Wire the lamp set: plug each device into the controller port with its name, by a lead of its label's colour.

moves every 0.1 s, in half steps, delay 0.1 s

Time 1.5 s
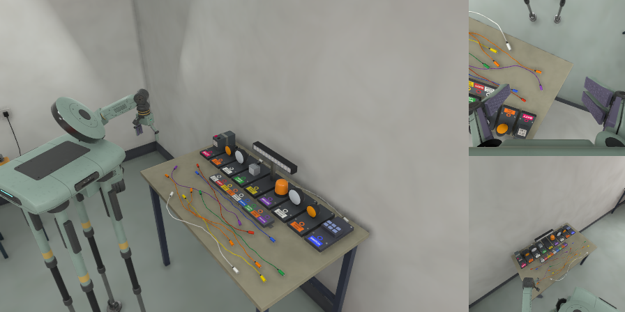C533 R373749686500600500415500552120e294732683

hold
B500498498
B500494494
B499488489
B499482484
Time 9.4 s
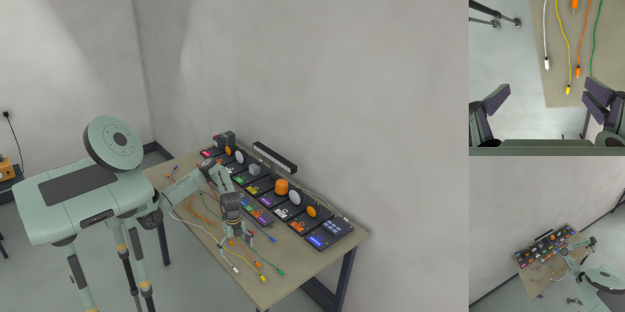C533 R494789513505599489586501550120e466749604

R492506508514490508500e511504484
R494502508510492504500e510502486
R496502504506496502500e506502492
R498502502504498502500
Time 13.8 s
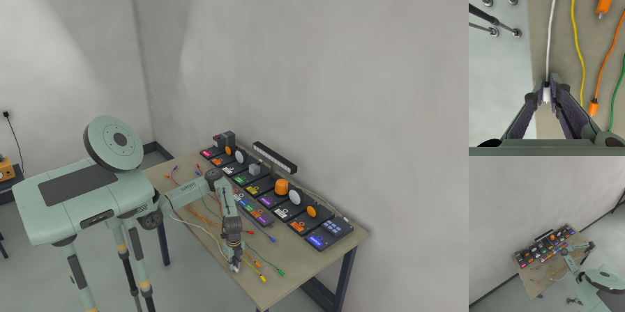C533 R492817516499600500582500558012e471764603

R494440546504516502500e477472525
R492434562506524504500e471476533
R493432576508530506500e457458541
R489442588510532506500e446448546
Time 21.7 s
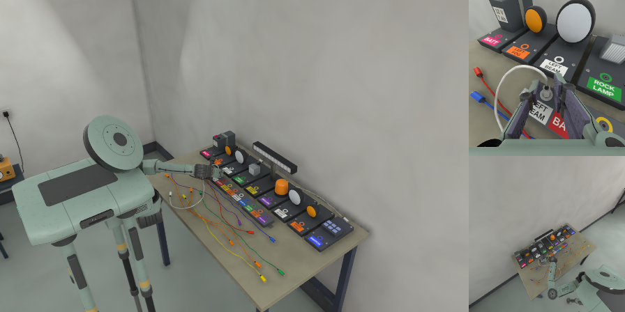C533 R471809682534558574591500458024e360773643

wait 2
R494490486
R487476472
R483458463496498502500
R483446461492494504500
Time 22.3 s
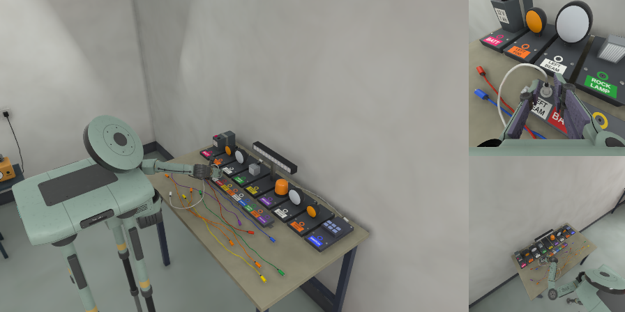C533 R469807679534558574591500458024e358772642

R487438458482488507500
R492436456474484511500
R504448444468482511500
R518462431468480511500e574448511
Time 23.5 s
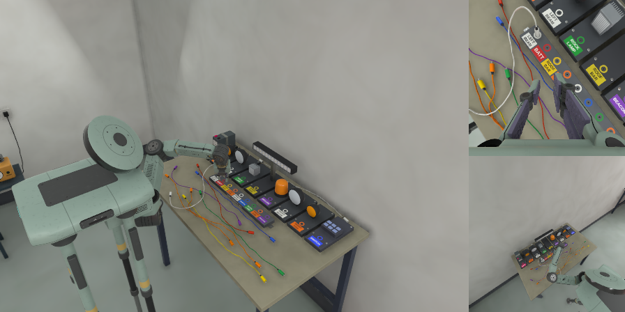C533 R480787637499591541600500501024e396745643

R537500425482468497500e566496490
R535500427484468497500e558496488
R533500427484466497500e554496486
R534502429486466494500e550496486
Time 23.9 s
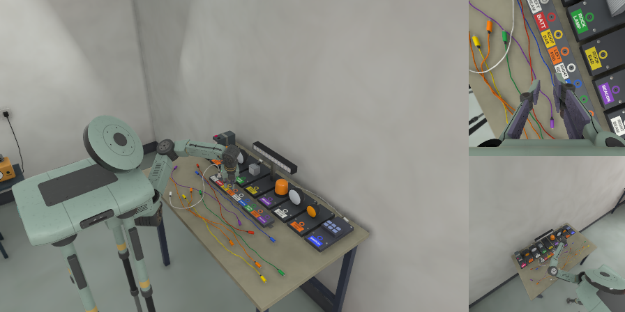C533 R488787621493596527597500525024e411744640

R534502431488466494500e545494484
R534502431490466494500
R532504433490466494500
R530506435490466492500
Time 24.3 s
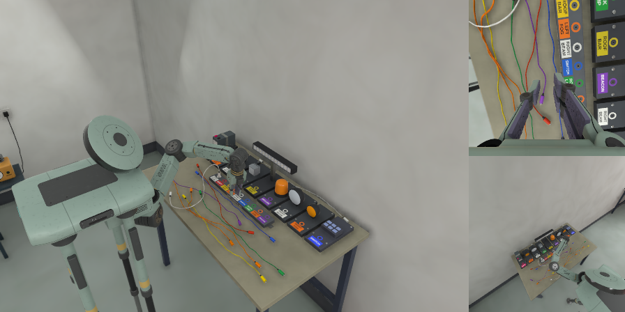C533 R495787605491598516587500549024e422742637

R530510435492464492500e540510489
R528516439494466494500e538508487
R528522439494466494500
R526524443494464492500
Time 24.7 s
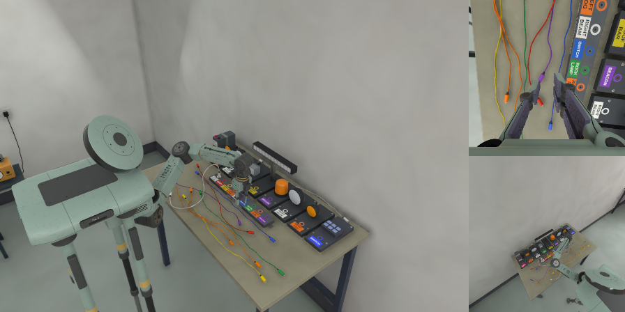C533 R502790591492599507571500570024e430744633

R522530445494464492500
R520538449496464492500e522504489
R519542457496466494500e522512493
R515542463496470494500e520524499
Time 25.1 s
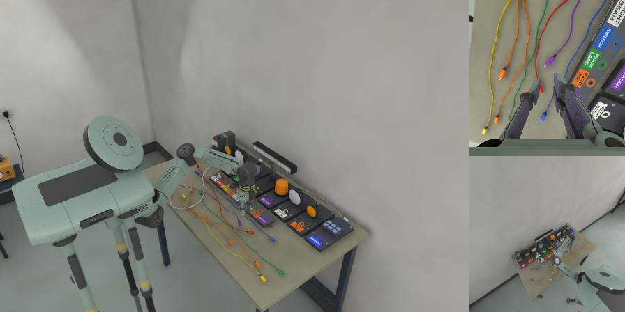C533 R507797579496600502549500587024e436745631

R513544470498476494500
R511542476498484496500
R509530482498492498500
R506522488
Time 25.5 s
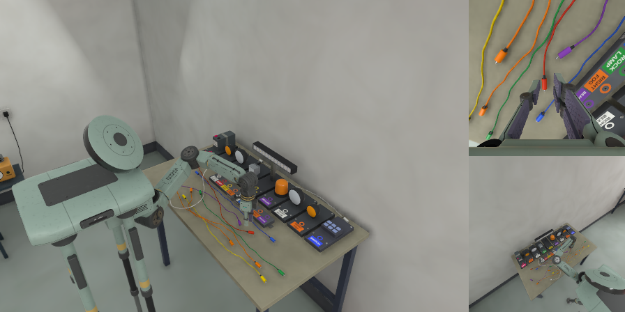C533 R509805573499600500534500594024e441749630

R502510496
hold
R500500500
hold
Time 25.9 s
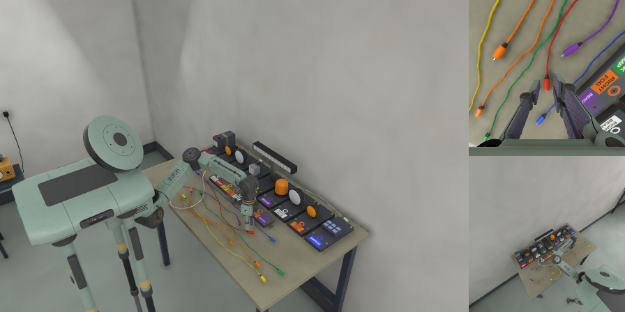C533 R510809571500600500532501595024e442751630

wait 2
R500508500
R500518500
R500530500502498500500
R500536500e504508500
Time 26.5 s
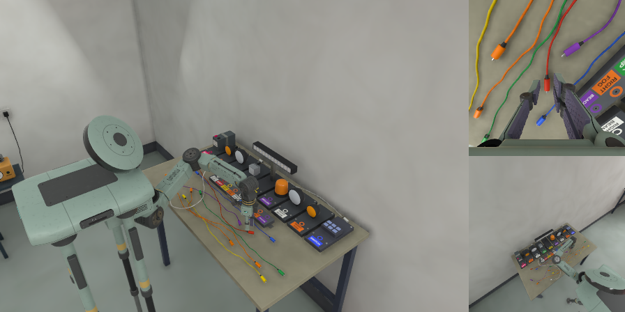C533 R511811571500600500532501595024e442752630

R500534500e502508502
R500524500e502508502
R500516500
R500510500
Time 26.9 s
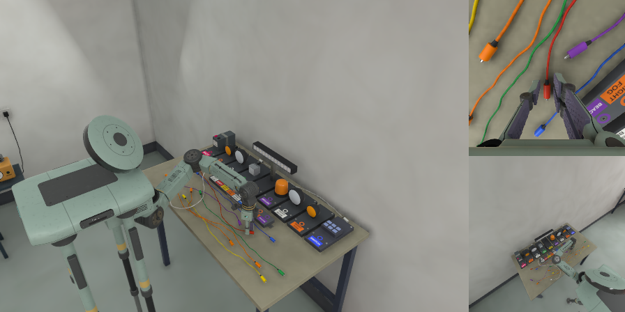C533 R511817571500600500531500595024e443754630

R500506500
hold
hold
R500500500500500500476
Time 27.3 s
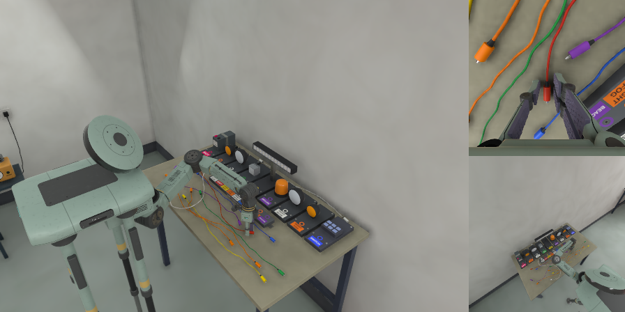C533 R511819571500600500531500595024e443755630

hold
hold
hold
hold
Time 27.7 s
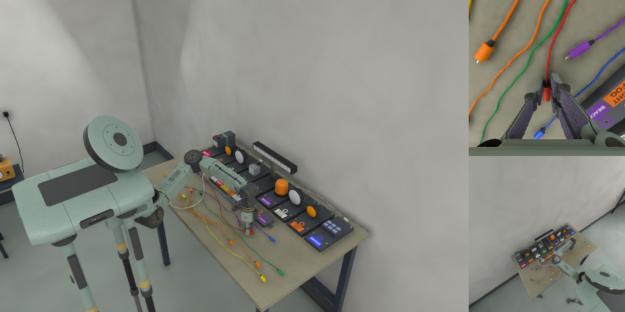C533 R511819571500600500531500595013e443755630

hold
hold
hold
hold
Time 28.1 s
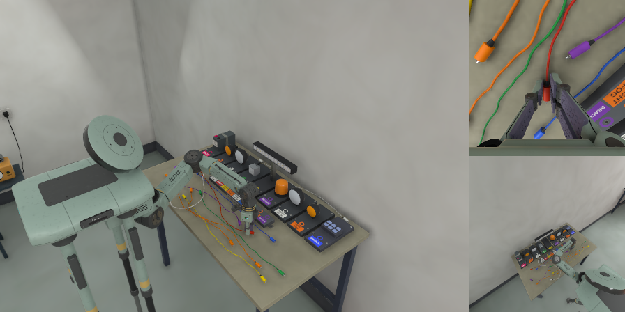C533 R511819571500600500531500595012e443755630

hold
R496484510500502500500
R493470518500506500500
R491464522500514502500
R493466522502524504500
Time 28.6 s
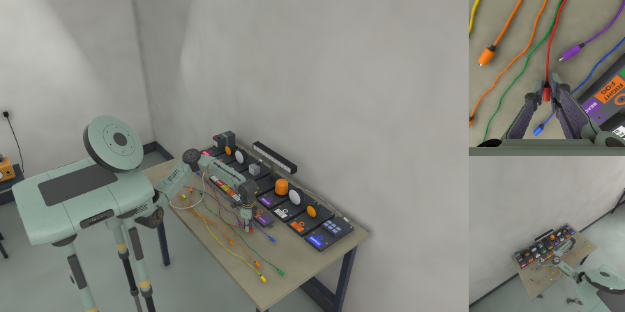C533 R510815573500600500534500594012e441754631

R495468522502532504500e490490502
R495470522502536504500e490490502
R493472524502538504500e492494502
R493474524502538504500e490496504
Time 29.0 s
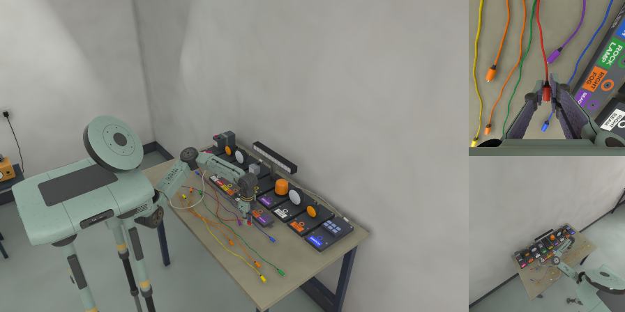C533 R508808578497600502556500583012e439752632

R493474526504538504500
R491474528506538504500
R489476530506538504500
R489476530504538506500
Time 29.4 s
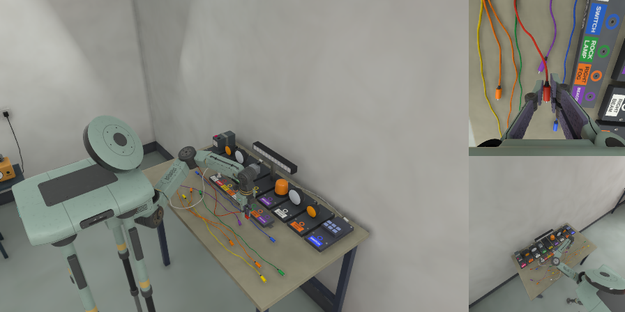C533 R506802584496600506578499563012e437751633

R489478532506538506500e486492504
R489480536506538504500e482490507
R487480538506538502500e478492509
R487482538508538504500
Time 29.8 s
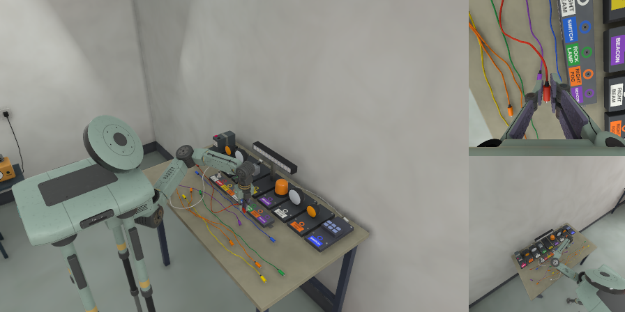C533 R504797592495599511592500538012e433750635

R485484541510538504500
R483484543510538502500
R484486545510536502500
R484490547510536502500e462496513
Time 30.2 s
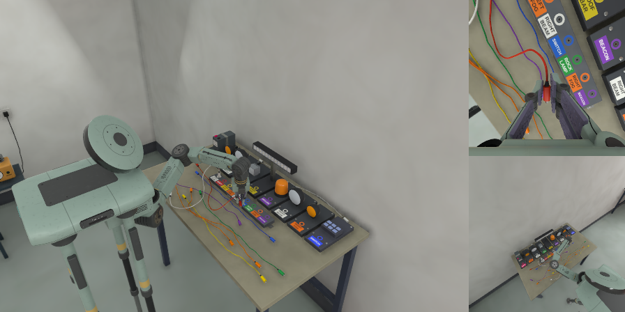C533 R501794599498598518599500514012e428749637

R482492551512536500500
R480492553512536500500
R478494553512536500500
R478496555514536498500
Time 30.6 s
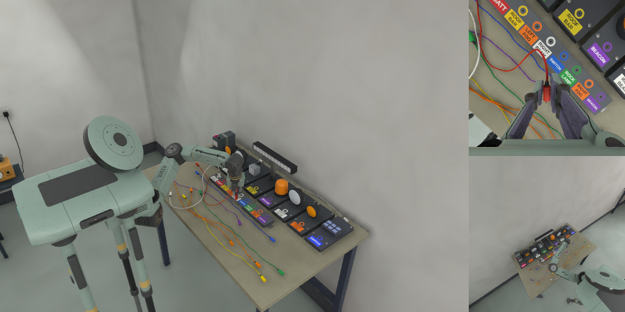C533 R497792610504596526599500486012e419750641

R476498559516536495500e435510518
R476496559516534495500e429508516
R474494561516534493500e422516515
R474496563516534491500e416524513
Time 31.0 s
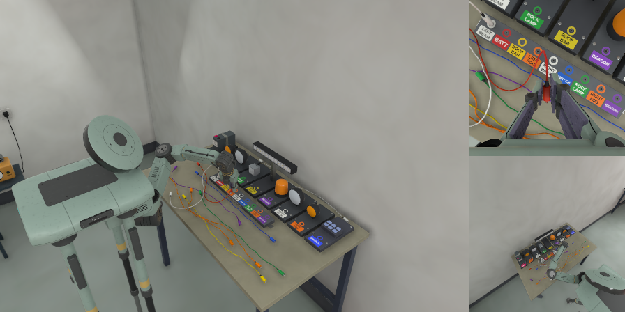C533 R491791625516592535590500457012e405752645

R470496567516534489500e410530509
R468496569516532489500
R468496571518530487500
R469496573518530485500
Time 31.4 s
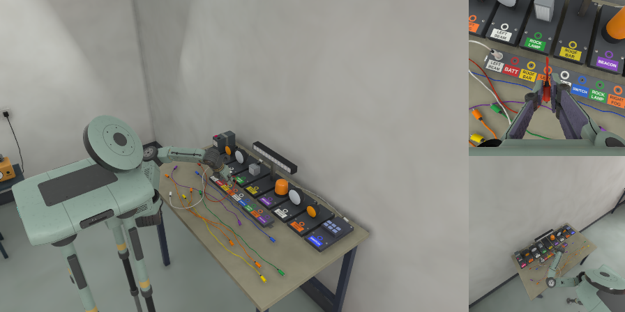C533 R485790640533586540577500436012e385759647

R469500575517530481500
R471504577517528479500e399574479
R477512579517528479500e411582475
R483522577517526479500e425590471
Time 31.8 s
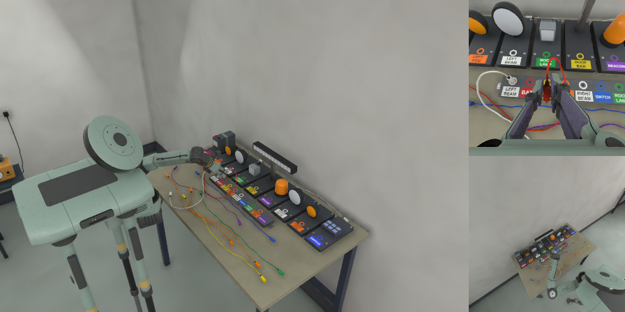C533 R479790654551576541563500422012e363773644

R494536568515524477500
R506544556513522478500
R517548537509516484500
R523548523506510490500
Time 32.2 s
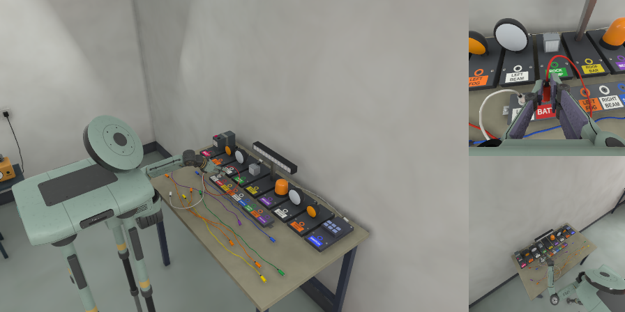C533 R477797669569562537547500412012e351793638

R520536511
R514524506
hold
hold
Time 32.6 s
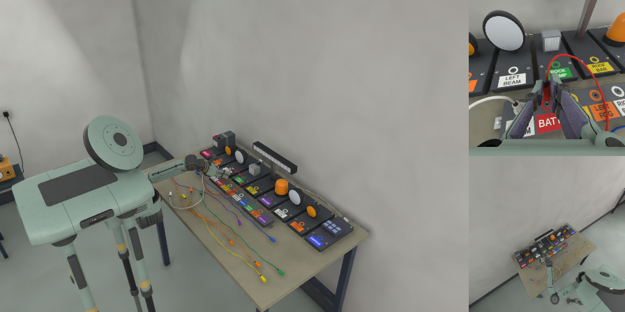C533 R482806673574557536543501410012e353802637

hold
R500500500
hold
hold
hold
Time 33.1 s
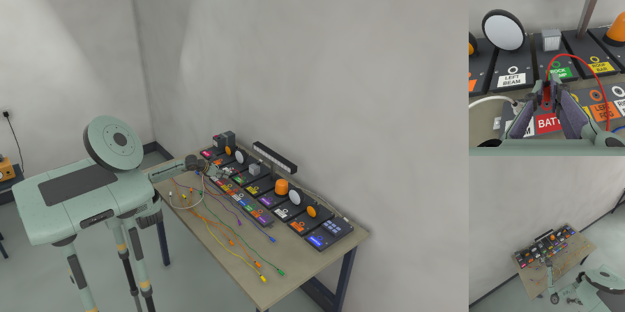C533 R482806673574557536543501410012e353802637

R502508500
R502514500
R502516500
R500514500
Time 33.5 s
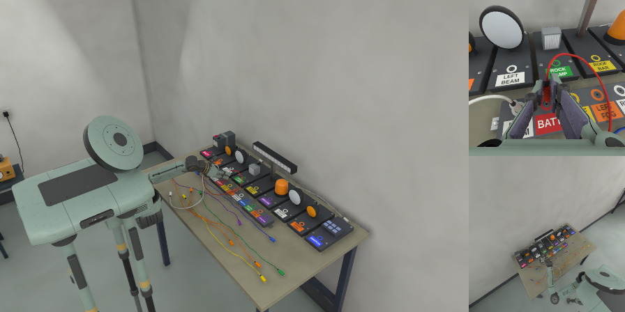C533 R482808673574557536543501410012e353803637

R500510500
R498510500
R498510498
R496508498
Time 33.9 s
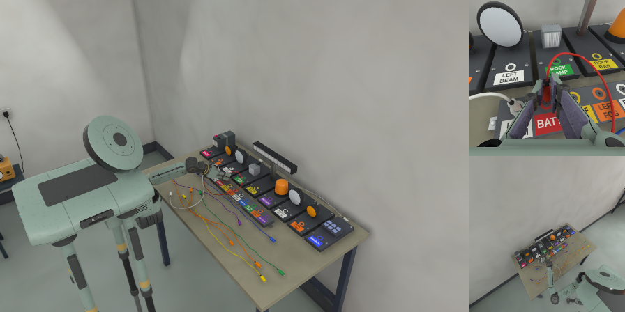C533 R482809673574557536543501410012e353804636

R492508496
R488508494
R484508493
R484508493
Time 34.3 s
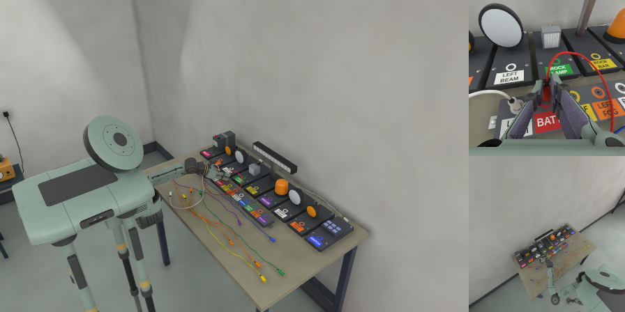C533 R481809672575556536543501410012e351805635

R484510495
R486512494
R488512496
R492512498
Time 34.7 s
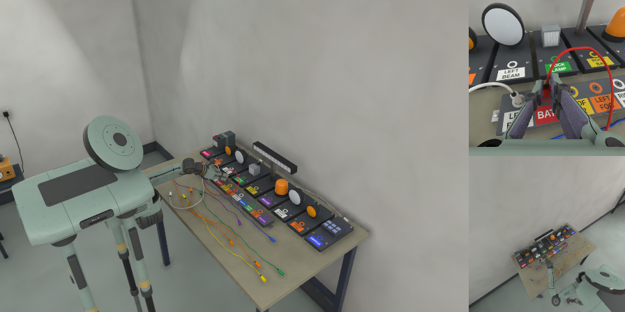C533 R479809671575556536543501410012e349806634

hold
hold
hold
hold
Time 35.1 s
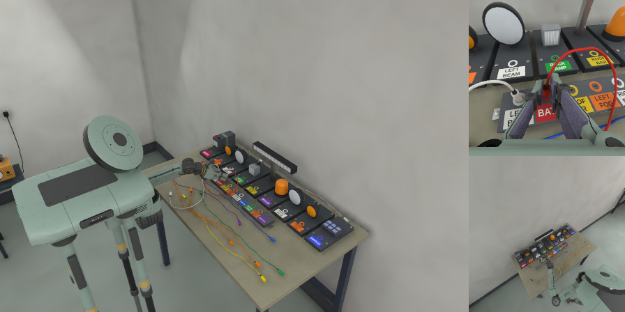C533 R478809671575556536543501410012e349806634

hold
R500514502
R502518502
R502524502
R502526502
R502528502
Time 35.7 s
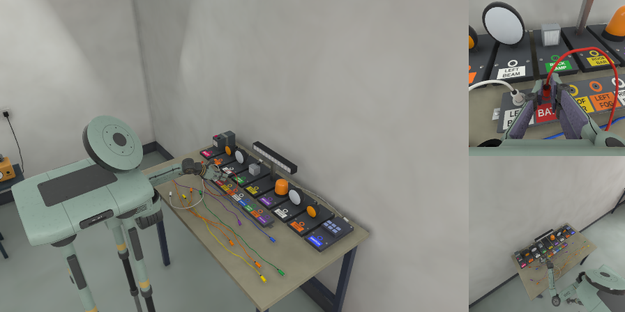C533 R478809671575556536543501410012e349806634

R502528502496500504500
hold
R502520502
hold
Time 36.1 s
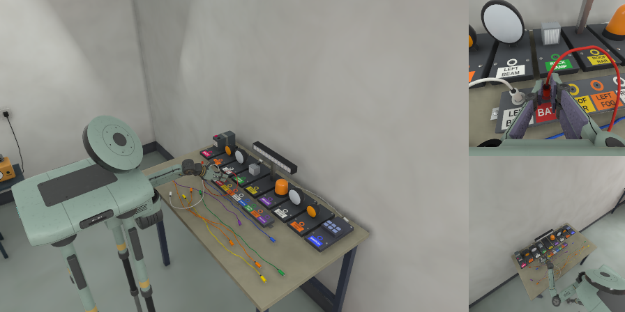C533 R478810671575555536543501410012e348807633

hold
R502514502
R502508502
R502502502
R502498502
R502496502
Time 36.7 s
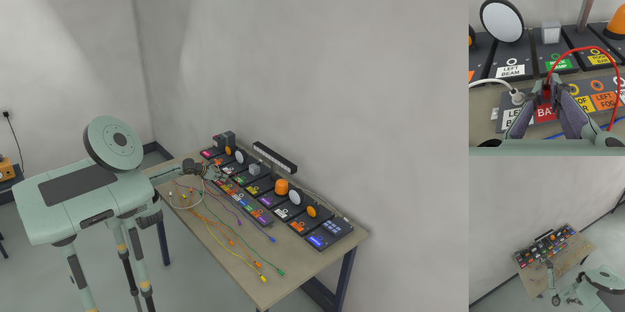C533 R478810671574557536543500410012e349806634

hold
hold
R500500500500500500500
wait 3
R500500500500500500512
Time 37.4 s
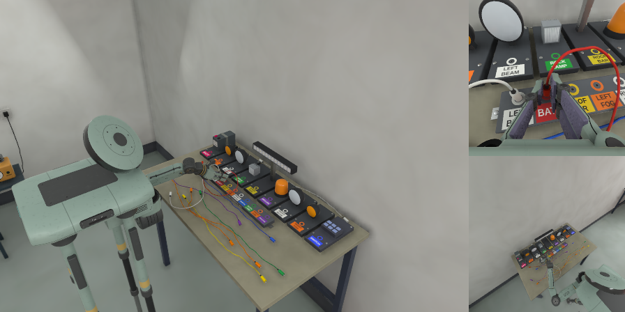C533 R478810671573558535543500410012e349805634

hold
hold
hold
hold
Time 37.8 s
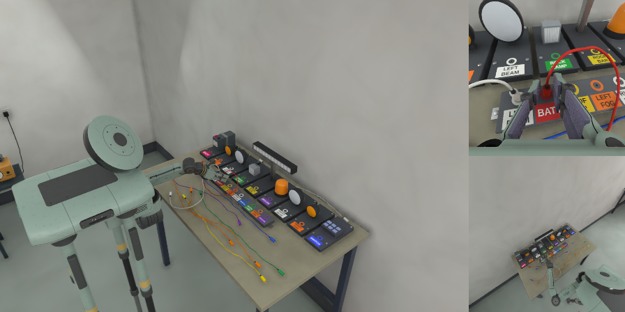C533 R478810671573558535543500410024e349805634

hold
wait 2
R486486494502500498500
R472470487
R461454481498498502500
